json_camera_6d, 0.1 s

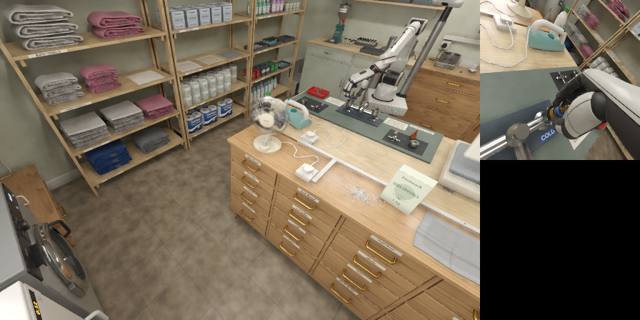R 794 -446 1547, -2 75 66, -99 -9 7, 24, tips 21 44 176, 33 89 178, 9 89 177, -14 61 79, -31 59 73. Base. Camera 1662, 2 -75 -66
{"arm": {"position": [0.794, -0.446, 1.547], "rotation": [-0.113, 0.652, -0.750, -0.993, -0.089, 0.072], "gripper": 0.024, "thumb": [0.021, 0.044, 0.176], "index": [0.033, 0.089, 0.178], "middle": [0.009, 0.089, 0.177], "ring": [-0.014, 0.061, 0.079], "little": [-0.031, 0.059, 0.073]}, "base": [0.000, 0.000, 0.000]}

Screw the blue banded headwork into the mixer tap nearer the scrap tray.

{"arm": {"position": [0.793, -0.445, 1.546], "rotation": [-0.492, 0.570, -0.658, -0.870, -0.345, 0.352], "gripper": 0.009, "thumb": [0.026, 0.065, 0.170], "index": [0.032, 0.079, 0.175], "middle": [0.008, 0.081, 0.174], "ring": [-0.014, 0.061, 0.080], "little": [-0.030, 0.059, 0.073]}, "base": [0.000, 0.000, 0.000]}
